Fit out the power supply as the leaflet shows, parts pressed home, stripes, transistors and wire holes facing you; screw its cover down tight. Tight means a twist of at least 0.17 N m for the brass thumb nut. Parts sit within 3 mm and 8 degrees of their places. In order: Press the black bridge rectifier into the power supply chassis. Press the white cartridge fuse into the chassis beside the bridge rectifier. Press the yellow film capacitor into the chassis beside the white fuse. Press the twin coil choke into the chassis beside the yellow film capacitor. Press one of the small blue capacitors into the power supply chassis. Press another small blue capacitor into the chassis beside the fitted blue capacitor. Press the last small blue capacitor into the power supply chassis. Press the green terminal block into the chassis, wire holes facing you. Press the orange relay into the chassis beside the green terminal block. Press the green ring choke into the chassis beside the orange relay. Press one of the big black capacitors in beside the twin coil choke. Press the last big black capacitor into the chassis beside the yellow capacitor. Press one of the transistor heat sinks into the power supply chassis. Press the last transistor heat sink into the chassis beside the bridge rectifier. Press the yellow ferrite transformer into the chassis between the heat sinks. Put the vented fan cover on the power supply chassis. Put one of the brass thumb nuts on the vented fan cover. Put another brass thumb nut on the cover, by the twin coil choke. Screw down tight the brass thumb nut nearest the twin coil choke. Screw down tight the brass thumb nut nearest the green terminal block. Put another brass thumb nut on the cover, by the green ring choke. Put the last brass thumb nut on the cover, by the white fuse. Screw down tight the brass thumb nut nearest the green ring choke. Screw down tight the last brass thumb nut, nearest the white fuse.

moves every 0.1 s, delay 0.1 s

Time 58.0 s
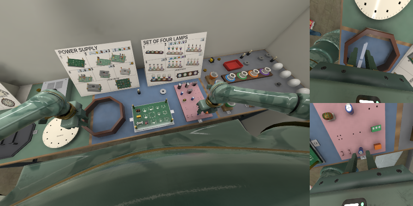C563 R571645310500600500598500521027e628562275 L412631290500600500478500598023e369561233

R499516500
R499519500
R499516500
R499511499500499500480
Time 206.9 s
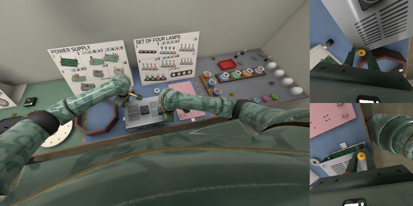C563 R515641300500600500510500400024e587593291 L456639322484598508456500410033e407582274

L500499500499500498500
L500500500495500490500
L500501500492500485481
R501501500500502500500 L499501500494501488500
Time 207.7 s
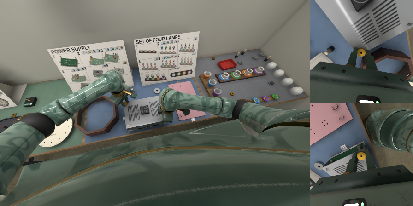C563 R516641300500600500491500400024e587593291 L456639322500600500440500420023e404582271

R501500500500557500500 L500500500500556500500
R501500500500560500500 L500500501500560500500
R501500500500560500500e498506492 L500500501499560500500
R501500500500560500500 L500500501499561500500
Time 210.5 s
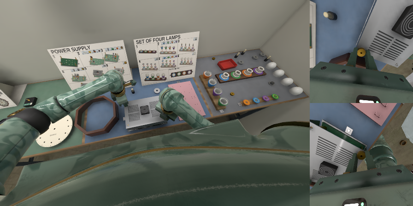C563 R515641300500600500583500444024e572609261 L456640322500600500539500408023e402578274

hold
hold
hold
R500500500500500500500
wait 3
R501500500500498500510 L499500500500497500510
R501501500500493500508 L499500500500493500509
R501500500500479500500 L500500499500480500500
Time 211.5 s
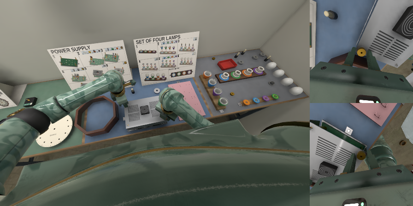C563 R516641300500600500584500445034e572609261 L456640322500600501541500409033e402578274

R500498500501464500500 L501500499500465500500
R500498500501451500500 L501500500500452500500
R500499500500444500500 L500500500500444500500
R500500499500440500500e511493517 L500499500500441500500
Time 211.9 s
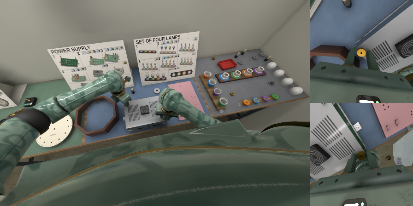C563 R516641300500600500600500498032e576607267 L456640322500600500583500444032e402578274

R500500499500440500500 L500499500500441501500
R500500500500440500500e508494513 L500500499501441501500
R500499500500439500500 L500500499501440501500
R500500499500439500500 L500500499501439500500
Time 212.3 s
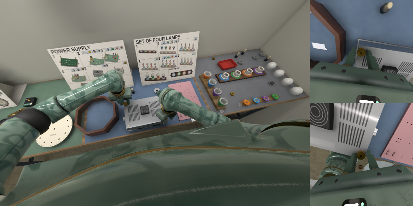C563 R516641300500600500566500575032e581604273 L456640322500600500597500525032e402578274

R500499500500439500500e506494511 L500499500500439500500e502503498
R500499500500439500500 L500500500500440500500
R500500499500438500500 L500500500500440500500
R500500500501439500500e505494509 L501500500501440500500
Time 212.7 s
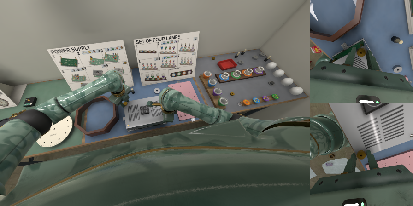C563 R516641300500600500484500599032e583601278 L456640322500600500542500591032e403579273

R500500500501440500500 L501499500500440501500
R500499500500439500500e503495508 L500499499500439501500
R501499500500439500500 L500500499501440500500
R500500500500439500500 L500500499501440500500
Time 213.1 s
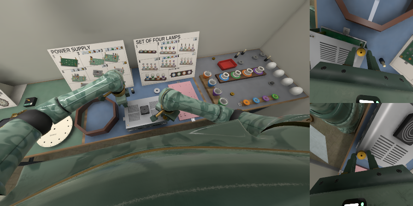C563 R516641300500600500414500551032e585599283 L456640322500600500458500591032e403579273

R500500500500439500500e503495508 L500500500500440500500
R500500500500439500500 L500499500500439500500
R500499499500439500500 L500500500500439500500
R500499500501439501500e503495506 L500499500501440500500e502503498
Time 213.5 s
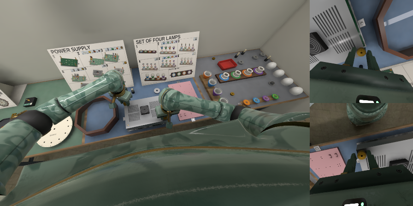C563 R516641300500600500406500467032e586596286 L456640322500600500404500528032e403579273

R500500500500438501500 L500500500501440500500
R500500499500439500500 L501499499500440500500
R500499500501441500500e501496506 L500500499500441500500
R500499500500446500500 L500500500500447501500
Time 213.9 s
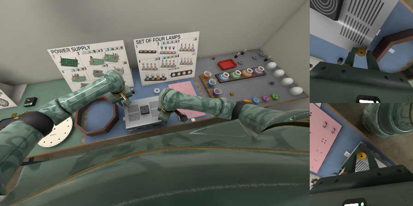C563 R516641299500600500466500406032e587594290 L456640322500600500417500445032e403580272

R500500499500456500482 L500500499500457501482
R500500500500475500500 L501499500501476500500
R500499500500495500500 L500499500501495500500
R500499500500515500500 L500500500500515500500
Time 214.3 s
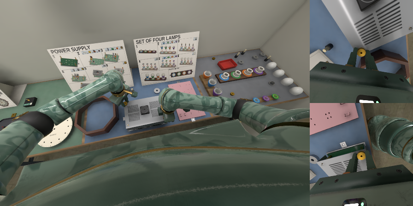C563 R516641300500600500516500401024e587592292 L456640322500600500454500411024e404581272

R500499500500530500500e499504494 L500500500500530500500
R500499500500544500500 L500500500500544499500
R500499500500553500500 L500500500500552499500
R500499500500556501500e499505493 L500500500499556500500
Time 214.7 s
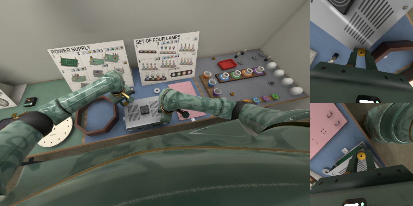C563 R516641300500600500469500405024e587594290 L456640322500600500418500443024e403580272

R500499500500557501500 L500500500499557500500
R500500500500556500500 L500500500500557500500
R500500501499557500500e498505493 L500500500500557500500e501501499
R500500501499557500500 L500500500500557500500
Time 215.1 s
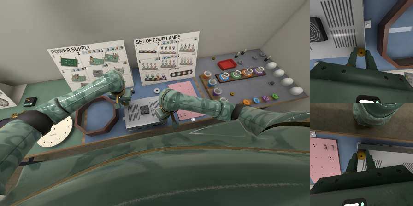C563 R516641299500600500410500457024e586595288 L456640322500600500402500521023e403580273

R501500501500557500500e498506491 L500500500499556500500
R501500501500557500500 L500500500499556500500
R501500501500557500500e497506491 L500500500500557500500
R501500501500557500500 L500500500500557500500
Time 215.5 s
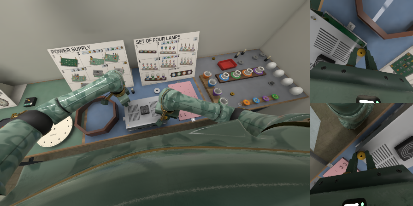C563 R515641299499600499407500538024e585598284 L456640322500600500448500585023e403580273

R501500501500557500500e497506491 L500500500499557500500
R502500501500556499500 L500500500499557500500
R502500501500557499500e496506490 L500500500499557500500
R502500500500557500500 L500500500500556500500
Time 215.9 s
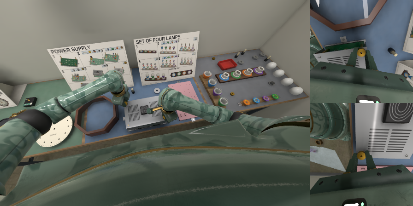C563 R515641299499600500463500593024e584600281 L456640322500600500527500596023e403579273

R502500500500557500500 L500500500500557500500
R502500500499557500500e495506489 L500500500499557500500
R502500500499556500500 L500500500499556500500
R502500500499557500500e493507487 L500500500499557500500
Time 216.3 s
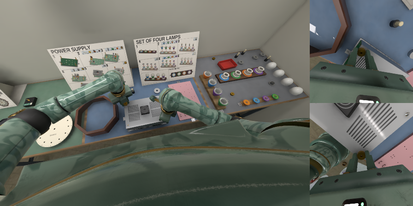C563 R515641300499600500544500590024e582602276 L456640322500600500589500546023e403578273

R502500500499557500500 L500500500500557500500
R502500500499557500500e491507485 L500500500500557500500
R502500499499556500500 L500500500500556500500
R502500499499557500500 L500500500499557500500
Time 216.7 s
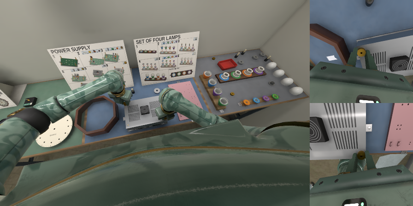C563 R515641300499600500595500530024e579605271 L456640322500600500595500467023e402578274

R501500499499556500500e487507481 L500500500499556500500
R501501499499550500500 L500500500500549500500
R501501499500542500500 L500500500500541499500
R501501499500525500500 L500500500500525500500
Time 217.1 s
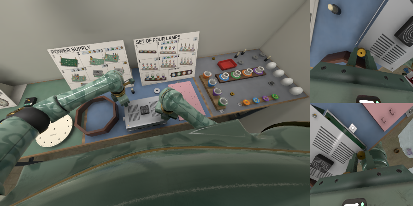C563 R515641300499600500590501456024e574608264 L456640322500600500547500412023e402577274

L500500500500510500500
hold
hold
R500500500500500500500
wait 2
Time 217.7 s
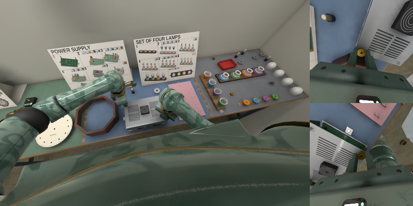C563 R515641300499600500582501443024e572609261 L456640322500600500533500406023e402577274

hold
R501500500500497500510 L500500500500498500510
R501500499500493500509 L500500500500493500509
R501500499500480500500 L500500500500480500500
R500500500500465500500 L500499500500465500500
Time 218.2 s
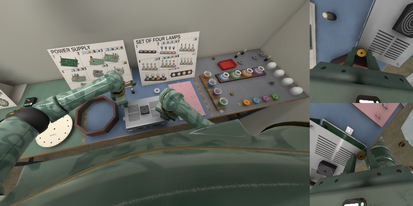C563 R516641299499600500586501450032e573609261 L456640322500600500540500408032e402577274

R500500500500451500500 L500499499500452500500
R500500500500444500500 L501500500500444500500
R500499500500441500500e510493517 L501500500501440501500
R500499499500439500500 L500500500501439501500
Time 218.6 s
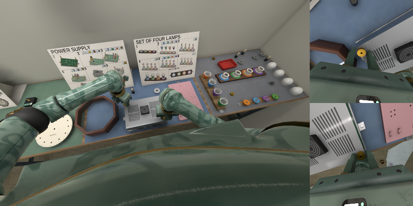C563 R516641300500600500598500519033e578606269 L456640322500600500590500457032e402577274

R500500499500439500500 L500499499501440500500
R500500500500440500500e508493514 L500499499500440500500
R500500500500440500500 L500500500500439500500
R500499500501439500500 L500500500500439500500
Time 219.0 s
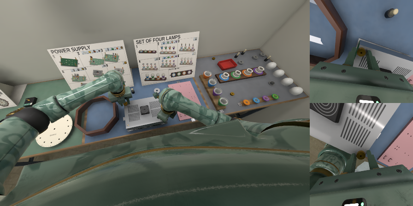C563 R516641300500600500549500587033e581603275 L456640322500600500591500541032e402577274

R500499500501439500500e505494511 L500500499501439501500e501504498
R500500499500439500500 L500499499501440501500
R500500499500439500500 L501500500500440500500
R500499500500439500500e504494509 L500499501500439500500
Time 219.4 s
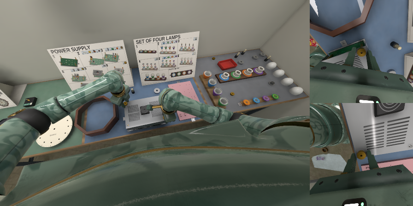C563 R516641299500600500464500593033e584600280 L456640322500600500527500596032e402578274

R500499500500440500500 L500500500500439500500
R500500500500440500500 L500499499501440500500
R500500500500440500500e503495507 L500500499501440501500
R500500500500439500500 L500500500500440501500
